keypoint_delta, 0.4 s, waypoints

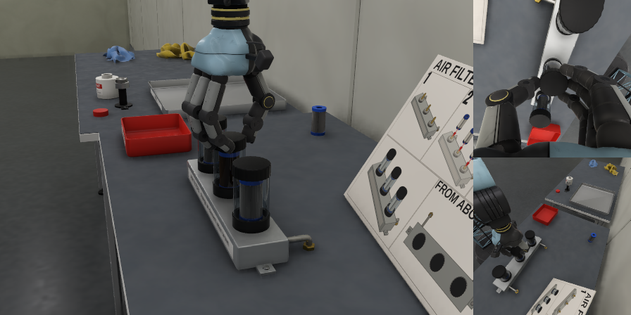R -10 277 831, 0 100 0, -86 0 -51, 49, tips 0 -34 175, 30 22 176, 0 38 179, -30 24 177. Camera 425, 0 36 93, 100 0 0

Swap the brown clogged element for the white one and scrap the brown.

R499499501454500519549500482t500524492i500495498m500479496r500493498
